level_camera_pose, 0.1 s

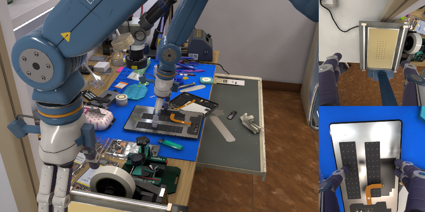R -1 625 970, -13 99 5, 22 -2 98, 100, tips 0 -60 145, 12 58 147, -12 57 146. L -131 400 394, 0 100 0, 22 0 97, 126, tips 0 75 145, 12 -74 147, -12 -74 147. Camera 1413, 0 52 85, 100 0 0
R500656492487599505522498598100t500500500i500500500m500500500 L467600349500600500522500597126t500500500i500500500m500500500

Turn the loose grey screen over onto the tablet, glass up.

R509658493487599503514499599100t500501500i500501500m500501500
